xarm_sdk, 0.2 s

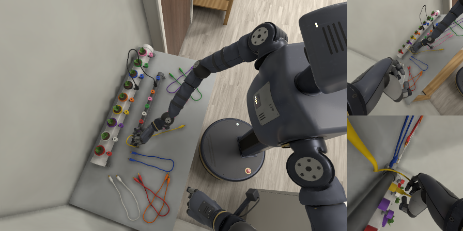R 688 -45 96, 96 -23 -17, 24 97 0, 7, tips 17 31 107, 18 63 107, 6 43 74, -10 40 65, -22 40 57. L 381 282 402, 0 0 -100, -77 64 0, 11, tips 17 -29 106, 17 -66 108, 6 -43 74, -10 -40 66, -22 -39 60. Base. Camera 429 223 1106, 2 -33 -94, -99 11 -5
right.set_servo_cartesian([687.6, -45.0, 95.5, -179.4, 80.0, 167.0])
right.set_gripper_position(61)
right.move_thumb(17.5, 31.3, 106.6)
right.move_index(17.7, 63.1, 107.5)
right.move_middle(6.4, 43.2, 73.6)
right.move_ring(-9.9, 40.4, 65.2)
right.move_little(-21.7, 40.1, 57.5)
left.set_servo_cartesian([381.3, 281.6, 401.6, -180.0, 0.0, -130.0])
left.set_gripper_position(98)
left.move_thumb(17.3, -28.6, 106.3)
left.move_index(17.4, -65.9, 107.6)
left.move_middle(6.2, -43.5, 74.2)
left.move_ring(-9.9, -40.0, 65.6)
left.move_little(-21.7, -39.0, 59.8)
base.move(0.0, 0.0, 0.0)

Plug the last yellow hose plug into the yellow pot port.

right.set_servo_cartesian([681.3, -43.4, 99.4, -179.5, 80.0, 166.9])
right.set_gripper_position(58)
right.move_thumb(17.5, 30.9, 106.8)
right.move_index(17.6, 62.4, 107.4)
right.move_middle(6.3, 43.7, 73.5)
right.move_ring(-9.9, 40.5, 65.3)
right.move_little(-21.4, 40.1, 58.5)
left.set_servo_cartesian([380.9, 281.7, 401.3, -179.9, 0.1, -130.0])
left.set_gripper_position(99)
left.move_thumb(17.3, -28.5, 106.3)
left.move_index(17.3, -66.2, 107.6)
left.move_middle(6.4, -43.4, 74.7)
left.move_ring(-10.0, -40.1, 65.7)
left.move_little(-21.4, -39.0, 60.1)
